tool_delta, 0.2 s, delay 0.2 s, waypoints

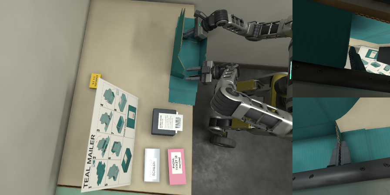R 228 964 627, -64 77 5, 8 0 100, 2. L 229 958 393, -86 49 13, -14 1 -99, 40. Base. Camera 1011, 1 96 27, 100 -1 0

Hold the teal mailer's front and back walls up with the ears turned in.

R497498503500498500498 L502496520499511500500 B500500500
